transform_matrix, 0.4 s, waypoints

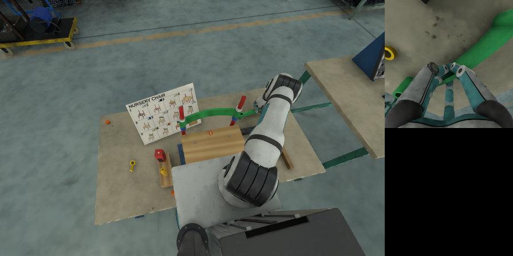R 555 -435 42, 0 0 -100, 100 -9 0, 17, tips 0 -8 146, 8 -2 149, 11 18 146, -11 18 146, -9 -3 147. Base. Head -12 62. Camera 6 170 1033, 46 -10 -88, -21 -98 0
matrix: 0.090 0.996 -0.004 0.555 0.996 -0.090 0.000 -0.435 0.000 -0.004 -1.000 0.042; gripper: 0.017; thumb: 0.000 -0.008 0.146; index: 0.008 -0.002 0.149; middle: 0.011 0.018 0.146; ring: -0.011 0.018 0.146; little: -0.009 -0.003 0.147
base: 0.000 0.000 0.000
head: -0.210 1.082

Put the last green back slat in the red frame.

matrix: 0.073 0.997 0.001 0.541 0.997 -0.073 -0.004 -0.380 -0.004 0.001 -1.000 0.189; gripper: 0.002; thumb: 0.000 0.007 0.136; index: -0.018 0.006 0.129; middle: -0.001 -0.002 0.133; ring: 0.001 -0.002 0.133; little: 0.015 0.005 0.129
head: -0.208 1.082
